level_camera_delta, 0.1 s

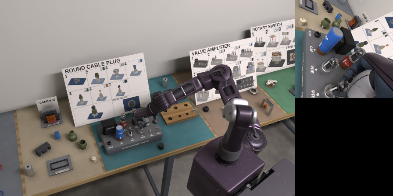R 9 1063 924, 2 100 0, -94 2 35, 9, tips 13 24 104, 13 52 105, 6 38 53, -8 35 47, -18 35 43. Base. Camera 1162, 3 69 72, 100 -4 0

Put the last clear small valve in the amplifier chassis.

R500506500500500500491t501512497i502488496m500500500r500499501l500500500 B500500500
